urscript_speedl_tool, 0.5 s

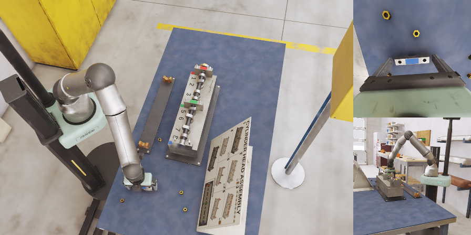R -249 1331 434, 0 100 0, 100 0 -6, 108. Base. Camera 1347, -6 86 51, 100 7 0

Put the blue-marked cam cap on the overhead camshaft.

speedl(in_tool([0.000, 0.000, 0.001, 0.00, 0.00, 0.00]), a=5)
rq_move(75)
set_base([0.000, 0.000, 0.000])
